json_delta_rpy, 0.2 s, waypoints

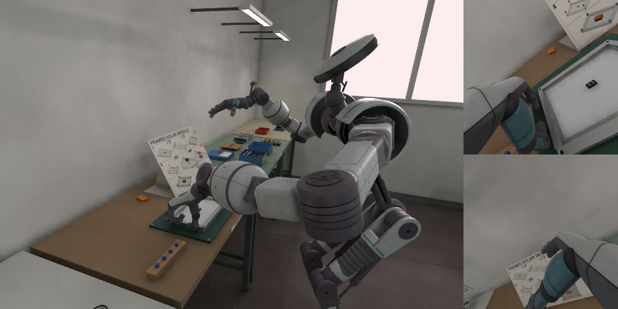R 609 -338 1165, 49 76 -43, 82 -57 -9, 119, tips 21 -14 152, 30 130 154, 6 130 155. L 722 221 819, 3 8 -100, -96 29 0, 16, tips 24 -32 133, 26 -84 135, 9 -54 93. Camera 549 1076 1385, 0 -95 -30, -100 -1 4

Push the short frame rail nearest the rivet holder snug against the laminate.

{"right": {"position": {"x": -0.1, "y": 0.1, "z": 0.1}}, "left": {"position": {"x": -1.4, "y": -5.6, "z": -5.0}, "rotation": {"roll": 0.0, "pitch": -0.1, "yaw": 0.1}, "thumb": {"thumb_x": 0.0, "thumb_y": 0.1, "thumb_z": 0.0}, "index": {"index_x": 0.0, "index_y": -0.1, "index_z": 0.0}, "middle": {"middle_x": 0.0, "middle_y": -0.1, "middle_z": -0.6}}}
